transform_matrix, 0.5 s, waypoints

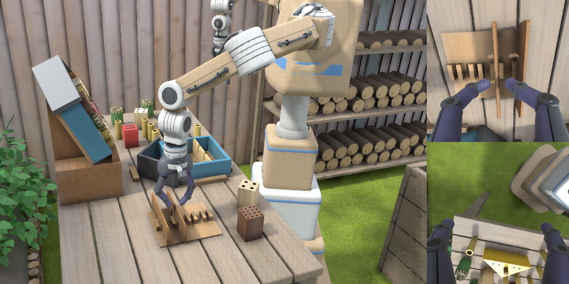R 300 -332 192, 0 0 -100, -58 82 0, 126, tips 0 -74 146, 0 74 147. L 375 500 85, 0 0 -100, 91 41 0, 21, tips 0 19 146, 0 -19 146. Base. Camera 244 1413 715, 3 -90 -44, -100 -6 4
right matrix: -0.815 -0.579 0.000 0.300 -0.579 0.815 -0.002 -0.332 0.001 -0.002 -1.000 0.192; gripper: 0.126; thumb: 0.000 -0.074 0.146; index: 0.000 0.074 0.147
left matrix: -0.406 0.914 0.000 0.375 0.914 0.406 -0.004 0.500 -0.003 -0.001 -1.000 0.085; gripper: 0.021; thumb: 0.000 0.019 0.146; index: 0.000 -0.019 0.146
base: 0.000 0.000 0.000

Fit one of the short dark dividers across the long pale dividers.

left matrix: -0.415 0.910 0.001 0.375 0.910 0.415 -0.004 0.498 -0.004 -0.001 -1.000 0.058; gripper: 0.011; thumb: 0.000 0.013 0.146; index: 0.000 -0.013 0.146
